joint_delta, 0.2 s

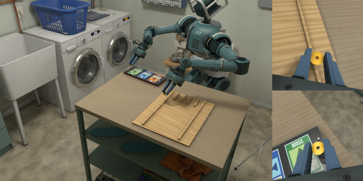R joints 73 30 -75 103 -138 71 54, 576 -48 68, 67 23 -71, 33 -95 0, 22. L joints 108 82 -110 117 -124 62 60, 502 412 83, 64 17 -75, 25 -97 0, 24. Torso joints 310. Base. Camera 1042 1543 875, -25 -81 -53, -95 30 1

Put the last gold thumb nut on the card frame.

R500500500500499500500491 L496483499592474519556491 B500500500
